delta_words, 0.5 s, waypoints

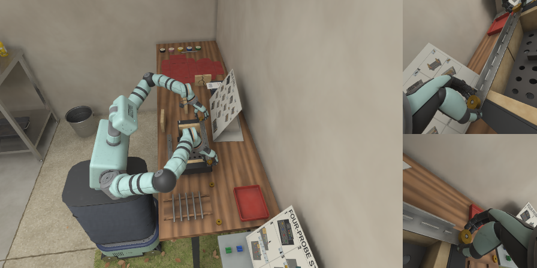R 41 1033 806, -1 100 -1, 96 0 -29, 30, tips 12 18 104, 20 60 105, 6 61 106. L -5 1034 1142, -1 100 0, -96 -1 29, 29, tips 12 -18 105, 20 -60 105, 5 -61 105. Base. Camera 2026, 0 72 70, 100 0 0

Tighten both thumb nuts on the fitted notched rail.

R right 1 near 1 ccw 63 close 1t500500500i500499500m500500500 L right 2 up 1 near 1 ccw 63 close 1t500500500i500500500m500500500 B500501500
